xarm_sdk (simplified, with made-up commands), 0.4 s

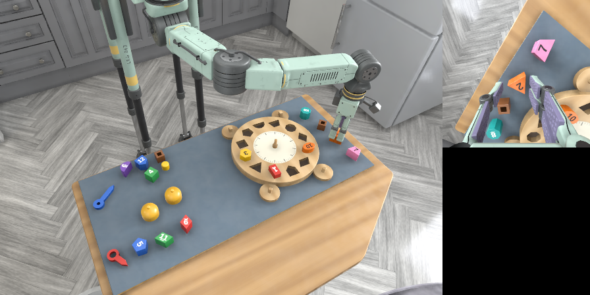R 715 370 57, 0 0 -100, 55 -83 0, 50. Base. Camera 1205 -324 838, -58 31 -75, 47 88 0
arm.set_servo_cartesian([714.8, 370.4, 57.3, -179.8, 0.0, 33.5])
arm.set_gripper_position(355)
base.move(0.0, 0.0, 0.0)

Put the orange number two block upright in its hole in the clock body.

arm.set_servo_cartesian([715.3, 371.1, 43.7, -179.8, -0.1, 33.5])
